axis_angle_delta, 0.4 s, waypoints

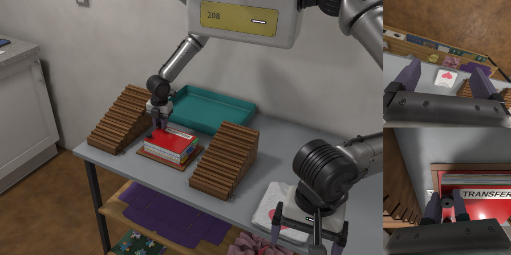R -83 -345 84, 0 0 -100, -6 100 0, 24. L 536 290 387, 0 0 -100, 0 -100 0, 94. Base. Camera 1016 275 943, -75 -33 -57, -40 92 0

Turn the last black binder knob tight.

right position: 0.2 0.1 0.0; rotation: 0.55 0.16 0.82 0.2; gripper: 3.4
left position: 0.0 0.0 0.0
base: 0.0 0.0 0.0
